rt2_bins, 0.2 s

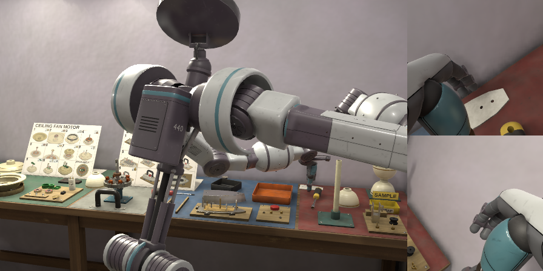R 585 -426 334, 28 -12 -95, 81 -51 30, 61, tips 21 17 153, 34 99 154, 9 99 154. L 972 52 41, 15 8 -99, -90 -40 -17, 98, tips 21 1 153, 34 -117 155, 9 -117 155. Base. Camera -885 -871 677, 74 64 -20, 66 -75 0

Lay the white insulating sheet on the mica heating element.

0 128 128 128 128 128 128 124 128 128 128 128 128 128 128 128 128 128 128 128 125 137 130 6 128 133 127 128 122 128 128 123 128 128 128 128
